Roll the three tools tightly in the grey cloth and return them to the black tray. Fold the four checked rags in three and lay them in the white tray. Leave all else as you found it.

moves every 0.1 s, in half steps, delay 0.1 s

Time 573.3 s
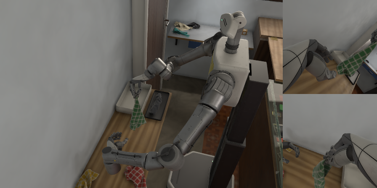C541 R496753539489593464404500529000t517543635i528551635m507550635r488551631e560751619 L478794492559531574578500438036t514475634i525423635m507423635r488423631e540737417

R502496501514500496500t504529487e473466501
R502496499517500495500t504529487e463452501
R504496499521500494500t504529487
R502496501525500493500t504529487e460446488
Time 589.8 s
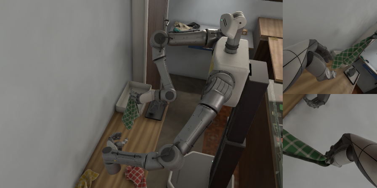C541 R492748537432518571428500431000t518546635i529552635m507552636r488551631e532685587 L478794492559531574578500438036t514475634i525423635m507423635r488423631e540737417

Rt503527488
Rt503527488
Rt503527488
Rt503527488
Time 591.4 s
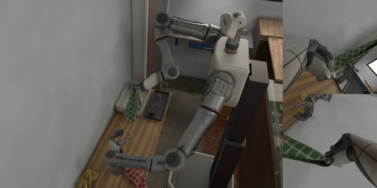C541 R497728537422543546449500414000t518546635i529552635m507552636r488551631e538660614 L482790496558506581581500441036t514475634i525423635m507423635r488423631e549751422

R514430507488476478500t503527488e542444582 L515488517519496487500e523542525
R514430507490476478500t503527488e548446578 L515488517519496487500e524540527
R514432505490476478500t503527488e551446569 L515488517520494489500e526540528
R512434505492476477500t503527488 L515488517520496489500e525538531
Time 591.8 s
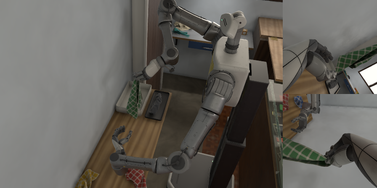C541 R499715537424557530463500407000t518546635i529552635m507553637r488551631e545650627 L484788500556490582583500444036t514475634i525423635m507423635r488423631e553758425

R512440505494478479500t503527488 L514490515518496489500e522534529
R512444505494480479500t503527488 L512490513516496490500e519530526
R509450504495482483500t503527488 L509492512514496490500e517524525
R507456502496486485500t503527488 L509492512513498493500e512522524
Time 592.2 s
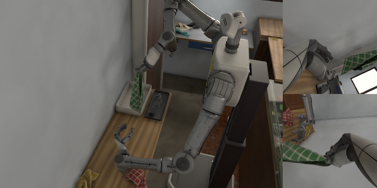C541 R502702537431571514481501402000t518546635i528552635m507553637r488551631e559635637 L486785503551473581585500447036t514475634i525423635m507423635r488423631e561766431

R505468503497490488500t503527488 L509494510509498496500e511518520
R505476503498492492500t503527488 L506494507507498496500e508516516
R505484503498496494500t503527488 Le504510514
Rt503527488
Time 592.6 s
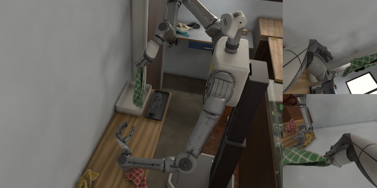C541 R503696537435576508488500401000t518546635i528552635m507553637r488551631e564630638 L487784504549467580585500448036t514475634i525423635m507423635r488423631e563769434

Rt503527488
Rt503527488
Rt503527488
Rt503527488
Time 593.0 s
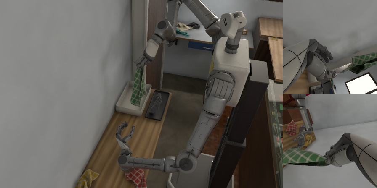C541 R503695537436577507489500401000t518546635i528552635m507553637r488551631e565629638 L487784504549466580585500448036t514475634i525423635m507423635r488423631e563770434

Rt503527488
Rt503527488 L504498501
Rt503527488
Rt503527488
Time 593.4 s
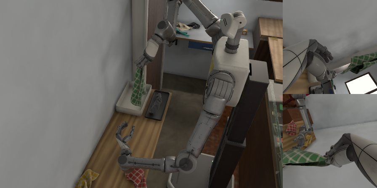C541 R503695537436577507489500401000t518546635i528552635m507553637r488551631e565629638 L487784504549466580585500448036t514475634i525423635m507423635r488423631e563770434

Rt503527488
Rt503527488
Rt503527488
Rt503527488
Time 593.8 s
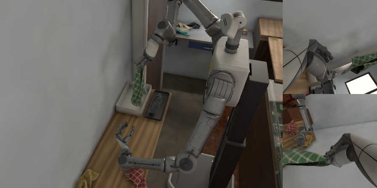C541 R503696537436577507489500401000t518546635i528552635m507553637r488551631e565629638 L487784504549466580585500448036t514475634i525423635m507423635r488423631e563770434

Rt503527488
Rt503527488
Rt503527488
Rt503527488
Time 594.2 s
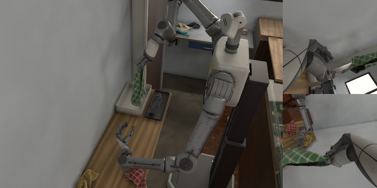C541 R503695537436577507489500401000t518546635i528552635m507553637r488551631e565629638 L487784504549466580585500448036t514475634i525423635m507423635r488423631e563770434

Rt503527488
Rt503527488
Rt503527488
Rt503527488
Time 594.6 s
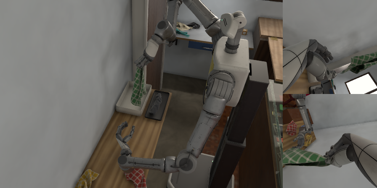C541 R503695537436577507489500401000t518546635i528552635m507553637r488551631e565629638 L487784504549466580585500448036t514475634i525423635m507423635r488423631e563770434

Rt503527488
Rt503527488
Rt503527488
Rt503527488
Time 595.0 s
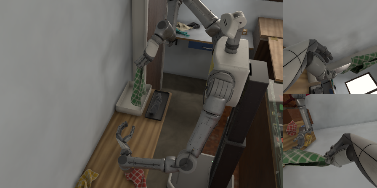C541 R503695537436577507489500401000t518546635i528552635m507553637r488551631e565629638 L487784504549466580585500448036t514475634i525423635m507423635r488423631e563770434

Rt503527488
Rt503527488
Rt503527488
Rt503527488
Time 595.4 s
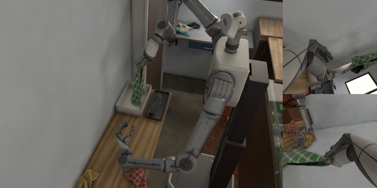C541 R503695537436577507489500401000t518546635i528552635m507553637r488551631e565629638 L487784504549466580585500448036t514475634i525423635m507423635r488423631e563770434

Rt503527488
Rt503527488
Rt503527488
Rt503527488
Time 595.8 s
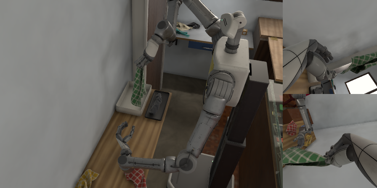C541 R503695537436577507489500401000t518546635i528552635m507553637r488551631e565629638 L487784504549466580585500448036t514475634i525423635m507423635r488423631e563770434

Rt503527488
Rt503527488
Rt503527488
Rt503527488
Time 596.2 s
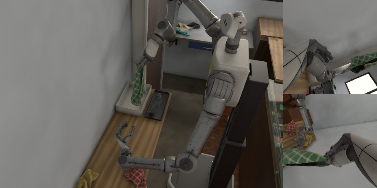C541 R503695537436577507489500401000t518546635i528552635m507553637r488551631e565629638 L487784504549466580585500448036t514475634i525423635m507423635r488423631e563770434

Rt503527488
Rt503527488
Rt503527488
Rt503527488
Rt503527488 L505492503
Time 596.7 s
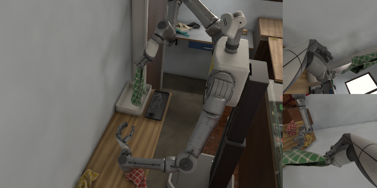C541 R503695537436577507489500401000t518546635i528552635m507553637r488551631e565629638 L487784504549466580585500448036t514475634i525423635m507423635r488423631e563770434

Rt503527488 L507468502495502503500e511500493
Rt503527488 L509442504487502507500e517494477
Rt503527488 L514422505482502511500
Rt503527488 L516408506481504513500
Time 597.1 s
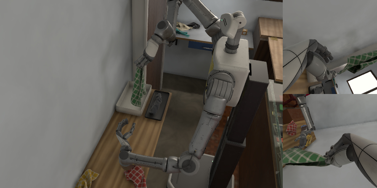C541 R503696537436577507489500401000t518546635i528552635m507553637r488551631e565629638 L489776505551473582585500447036t514475634i525423635m507423635r488423631e566769432

Rt503527488 L517404508481504513500
Rt503527488 L517402510480504511500
Rt503527488 L518408512482504511500
Rt503527488 L519416516484502510500e484446457
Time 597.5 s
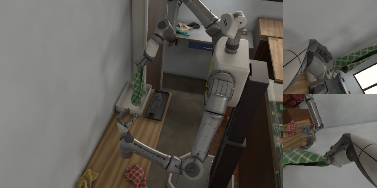C541 R503696537436577507489500401000t518546635i528552635m507553637r488551631e565629638 L492754507556493582583500444036t514475634i525423635m507423635r488423631e566757416

Rt503527488 L522424521488502509500e482450463
Rt503527488 L524430527488504509500
Rt503527488 L525434533488504509500
Rt503527488 L527434538490502509500
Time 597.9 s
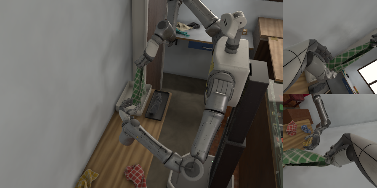C541 R503696537436577507489500401000t518546635i528552635m507553637r488551631e565629638 L496740511558504581581500442036t514475634i525423635m507423635r488423631e563748410

Rt503527488 L527440540491502506500
Rt503527488 L525448539491502506500
Rt503527488 L519460532493500506500
Rt503527488 L514474523497500503500
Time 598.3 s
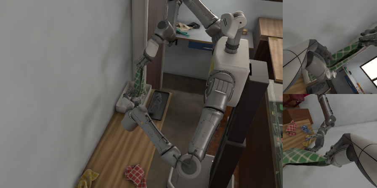C541 R503695537436577507489500401000t518546635i528552635m507553637r488551631e565629638 L502728520559513580581500441036t514475634i525423635m507423635r488423631e556736405

Rt503527488 L509486512
Rt503527488
Rt503527488
Rt503527488
Rt503527488
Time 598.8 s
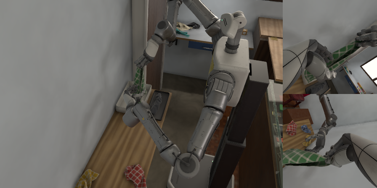C541 R503695537436577507489500401000t518546635i528552635m507553637r488551631e565629638 L502727521559514580580500441036t514475634i525423635m507423635r488423631e556735405

Rt503527488 L506498509
Rt503527488 L513498517
Rt503527488 L516498523
Rt503527488 L517498526e488490501
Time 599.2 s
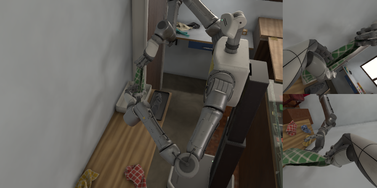C541 R503696537436577507489500401000t518546635i528552635m507553637r488551631e565629638 L504727524559514580580500441036t514475634i525423635m507423635r488423631e555735405

Rt503527488 L517498526e486490502
Rt503527488 L519500524e489496505
Rt503527488 L518500520e493500504
Rt503527488 L515500517
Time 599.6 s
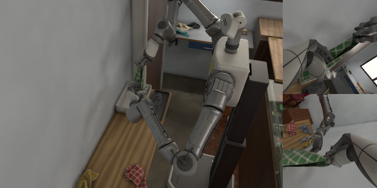C541 R503695537436577507489500401000t518546635i528552635m507553637r488551631e565629638 L507727529559514580580500441036t514475634i525423635m507423635r488423631e553734405

Rt503527488 L509500510
Rt503527488
Rt503527488 L505498503
Rt503527488
